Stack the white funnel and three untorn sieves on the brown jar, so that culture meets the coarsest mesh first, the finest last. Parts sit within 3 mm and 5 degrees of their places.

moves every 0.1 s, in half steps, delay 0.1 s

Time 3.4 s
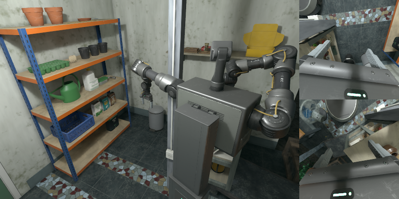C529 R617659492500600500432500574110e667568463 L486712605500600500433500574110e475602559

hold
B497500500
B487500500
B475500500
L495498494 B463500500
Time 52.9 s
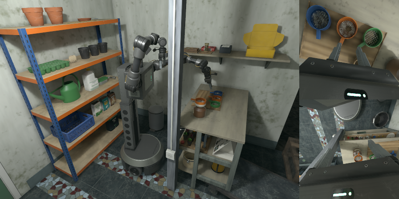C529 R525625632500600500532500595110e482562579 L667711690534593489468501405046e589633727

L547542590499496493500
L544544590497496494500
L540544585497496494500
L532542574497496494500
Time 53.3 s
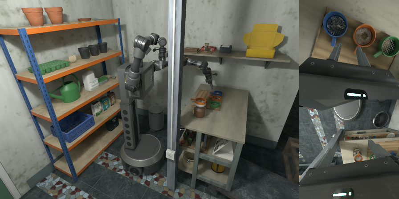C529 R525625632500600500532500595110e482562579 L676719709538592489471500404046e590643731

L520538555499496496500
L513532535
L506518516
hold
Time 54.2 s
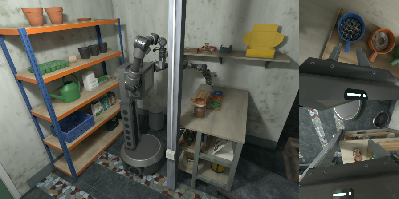C529 R525625632500600500532500595110e482562579 L680727719541591489473500404046e590651731

L500550500499498499500
L499554501
L500546503
L499536501
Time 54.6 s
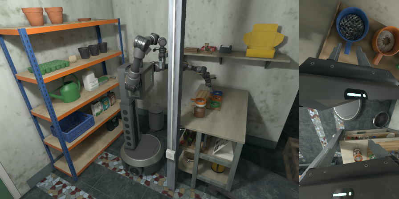C529 R525625632500600500532500595110e482562579 L680737720541590489474500403046e590658730

L500520500
L500508500
hold
hold
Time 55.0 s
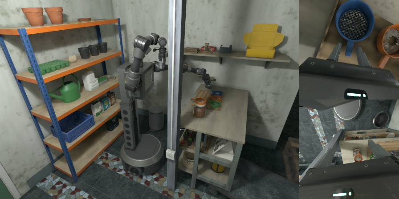C529 R525625632500600500532500595110e482562579 L680741720541590489474500403046e590660729

L499500499500502500460
L499500499500500500460
L500500500500500500460
L500498500500500500471
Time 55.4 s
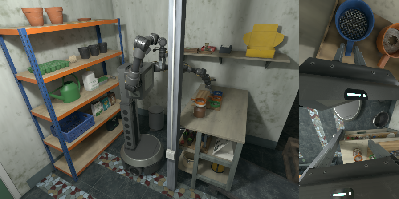C529 R525625632500600500532500595110e482562579 L680741720541590489474500403018e590660729

hold
hold
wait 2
L501490499
L501476499
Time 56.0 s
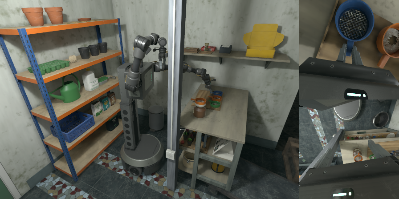C529 R525625632500600500532500595110e482562579 L680740720541590489474500404017e590660729

L500458500
L499444501
L499442501
L497452500
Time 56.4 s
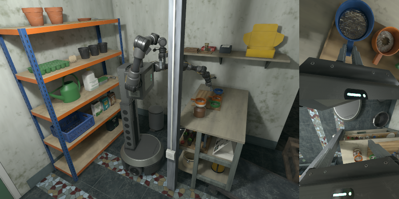C529 R525625632500600500532500595110e482562579 L680731720541590489474500404017e590652732

L499474499
hold
hold
hold
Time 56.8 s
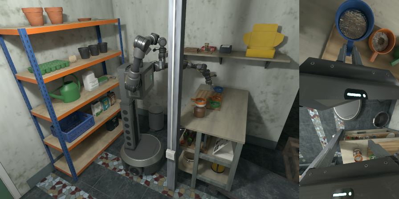C529 R525625632500600500532500595110e482562579 L680727720541591489474500404017e590650733

L500498500
L499490490
L498478474
L495466450500502500500
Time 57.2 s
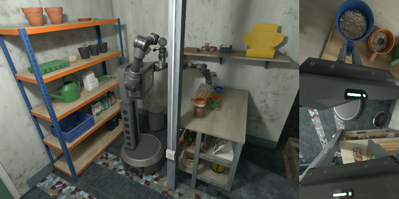C529 R525625632500600500532500595110e482562579 L680726718541590488474500404017e590649732

L490460427500504500500
L484460409500504500500
L479458400500504500500
L472462398500506500500
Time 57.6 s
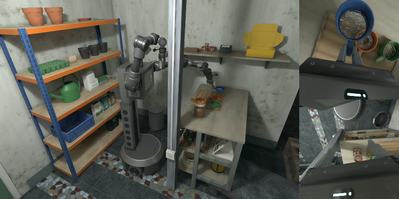C529 R525625632500600500532500595110e482562579 L677717700541590487471500404017e590642727

L468464400500506500500
L462464399500506500500
L456464402
L452466403499506501500
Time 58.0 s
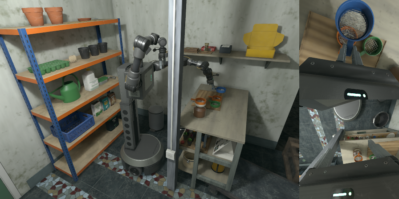C529 R525625632500600500532500595110e482562579 L670710680540590486468500405017e590636721

L448468404499506501500
L443470406500506500500
L439470410500506500500e493468466
L436472412500506500500
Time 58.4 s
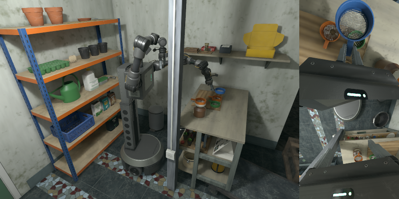C529 R525625632500600500532500595110e482563579 L659704661540590484464500407017e589630715

L431470416499506501500
L426472419499506501500
L423474422500506500500
L418478426500506500500
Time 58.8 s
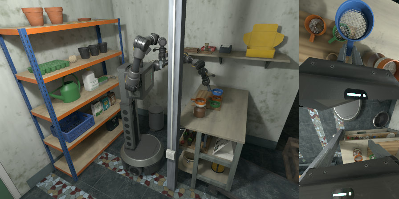C529 R525625632500600500532500595110e482563579 L644698644539590482460499408017e587625708

L417478430
L412478434499504501500
L408482438501506501500e486476461
L403486442501506501500e485476460
